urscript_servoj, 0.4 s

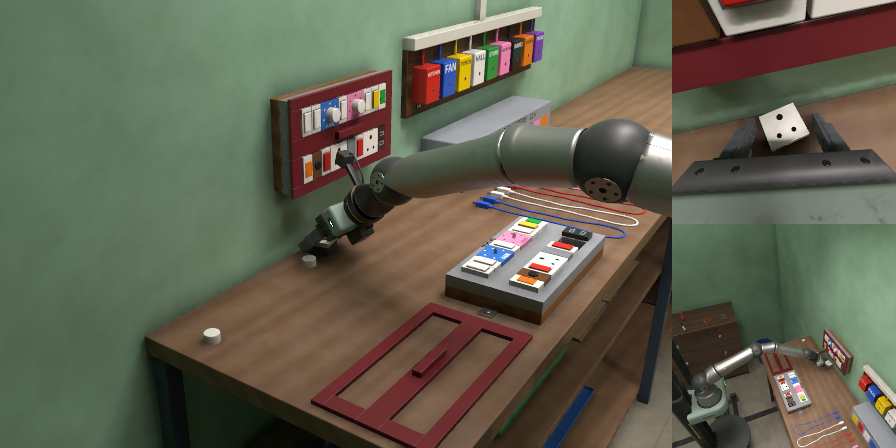R joints -13 73 -34 47 46 20 -13, 911 -21 23, 73 -11 -67, -15 -99 0, 73. Torso joints 434. Base. Camera 199 909 546, 55 -74 -39, -81 -59 -1
servoj([-0.2251, 1.2797, -0.5941, 0.8214, 0.8061, 0.3471, -0.2282])
rq_move(85)
set_torso([0.434])
set_base([0.000, 0.000, 0.0000])

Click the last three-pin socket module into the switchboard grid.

servoj([-0.2266, 1.2741, -0.5907, 0.8295, 0.8059, 0.3440, -0.2321])
rq_move(237)
set_base([0.000, 0.000, 0.0002])
